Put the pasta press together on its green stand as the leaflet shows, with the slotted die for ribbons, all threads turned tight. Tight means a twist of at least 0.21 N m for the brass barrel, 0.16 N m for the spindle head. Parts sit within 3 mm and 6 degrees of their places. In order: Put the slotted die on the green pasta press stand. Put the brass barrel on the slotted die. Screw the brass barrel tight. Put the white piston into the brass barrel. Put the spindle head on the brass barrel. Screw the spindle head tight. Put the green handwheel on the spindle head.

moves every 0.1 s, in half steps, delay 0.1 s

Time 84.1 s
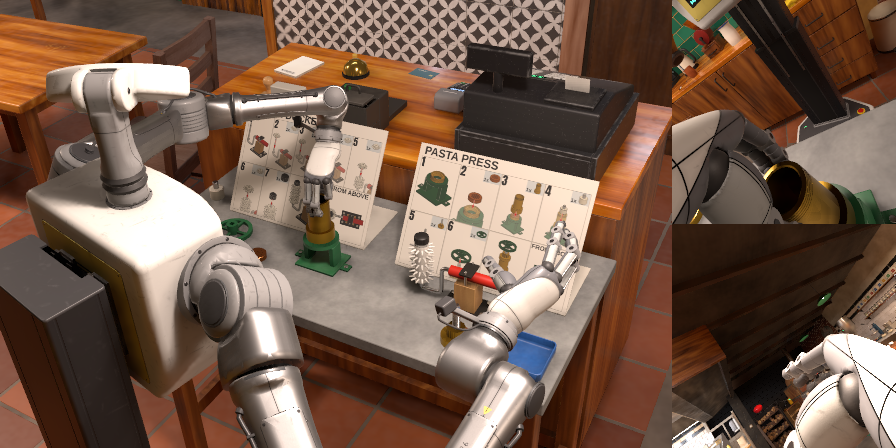C534 R562682497509498600590457491104t509490633i525612635m507613635r489613631e490718381 L475751643502600499527501596045t513480634i525418636m507420635r488454560e405687637

L496498499t498471493
Lt498471492
Lt498477494i499513497m500510497
L494498501502506500500t499491498i500505499m500504499
L490498500502510502500t500501500i500499500m500499500
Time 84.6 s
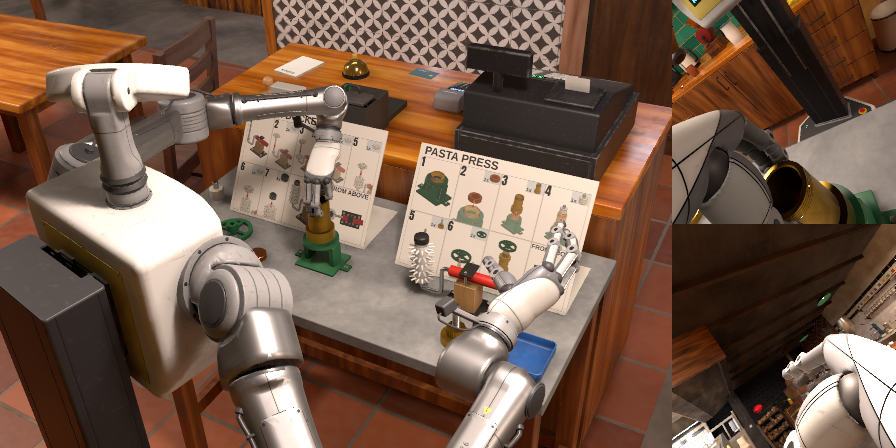C534 R562682497509498600590457491104t509490633i525612635m507613635r489613631e490718381 L475751643502600498525501597045t514480634i526418636m507420635r488454560e405688637

L489498502
L494498501500506500500i500499500
L496500501t500499500i500499500m500499500
Lt500501500i500497500m500498500
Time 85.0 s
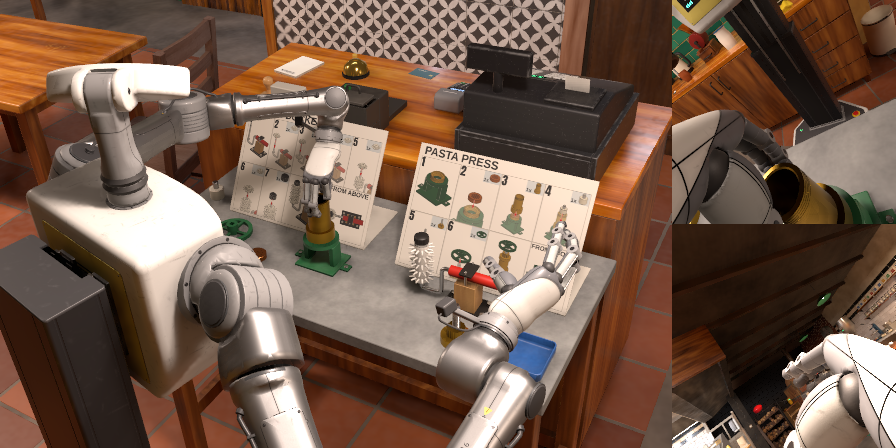C534 R562682497509498600590457491104t509490633i525612635m507613635r489613631e490718381 L475751643501600499530501595050t513483634i526416636m507418635r488454560e406687637

L496498499500502500500t499505500i500494500m500494500r500501503
L496498499500500500500t499509500i500492500m500490500r501502506
L496498499500480500500t499507500r501502508
L496498499500456500500t500503500i500498500m500496500r501502507
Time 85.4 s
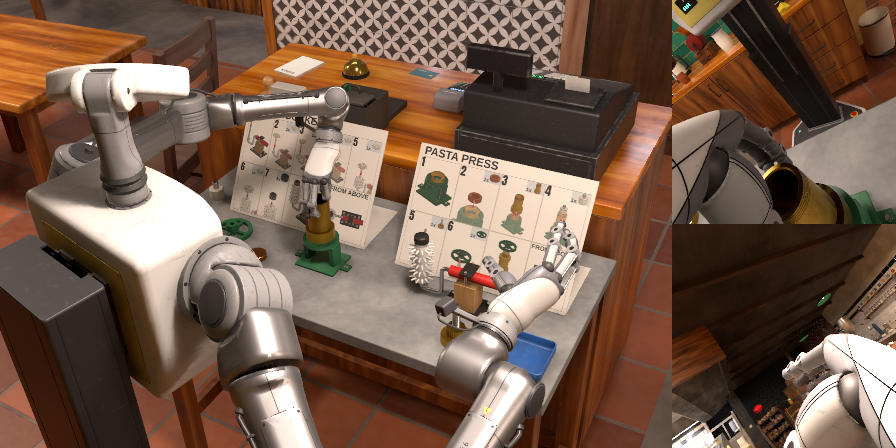C534 R562682497509498600590457491104t509490633i525612635m507613635r489613631e490718381 L474751643501600499531501595060t512487634i526411636m507412636r489455563e406688637

L496498499500444500500r500501505
L496498499500438500500e445502512
L496500499500420498500r500500502
L498494500500406498500e405490516
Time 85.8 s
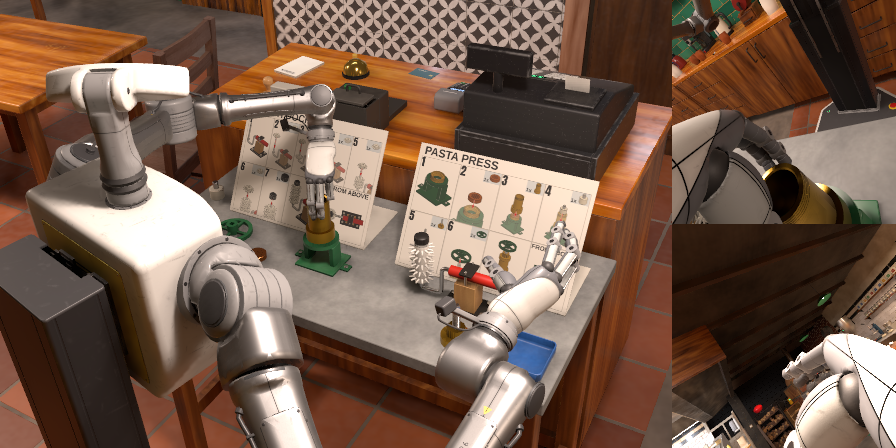C534 R562682497509498600590457491104t509490633i525612635m507613635r489613631e490718380 L474752643500600500494500600066t512490634i526408636m507408636r489457570e397688639

L496470499500432498500
L496440501500470498500
L488428508507488495500
L476434518516488491500t500499500i500501500m500502500
